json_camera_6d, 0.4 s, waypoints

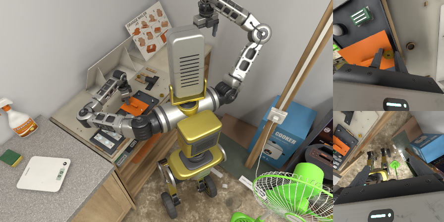R 192 -377 1114, 6 62 78, 90 -37 23, 110. L -247 -62 1364, 5 62 78, -35 -73 59, 32. Base. Camera 1088, -6 -62 -78
{"right": {"position": [0.192, -0.377, 1.114], "rotation": [-0.434, -0.691, 0.578, 0.899, -0.372, 0.231], "gripper": 0.110}, "left": {"position": [-0.247, -0.062, 1.364], "rotation": [-0.936, 0.303, -0.178, -0.348, -0.725, 0.594], "gripper": 0.032}, "base": [0.000, 0.000, 0.000]}

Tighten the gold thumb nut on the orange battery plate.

{"right": {"position": [0.192, -0.377, 1.114], "rotation": [-0.434, -0.691, 0.577, 0.899, -0.372, 0.231], "gripper": 0.110}, "left": {"position": [-0.248, -0.062, 1.364], "rotation": [-0.963, -0.178, 0.204, 0.266, -0.766, 0.585], "gripper": 0.000}, "base": [0.000, 0.000, 0.000]}
